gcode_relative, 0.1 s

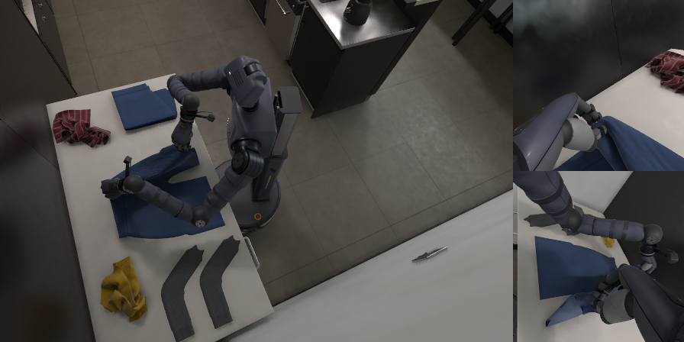R 321 58 1019, 0 0 -100, 45 89 0, 0, tips 16 44 122, 20 58 126, 5 56 125, -13 51 122, -27 53 109. L 644 196 937, 11 -34 -93, -99 -9 -9, 0, tips 19 -45 122, 21 -60 126, 4 -56 125, -13 -50 122, -28 -52 109. Base. Camera 206 744 2252, -14 -40 -90, -99 9 11

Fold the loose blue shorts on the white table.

T1 G91 G1 X-0.8 Y6.5 Z0.8
T2 G91 G1 X-2.4 Y8.6 Z-1.3 A-1.0 B0.0 C0.3 S0.0
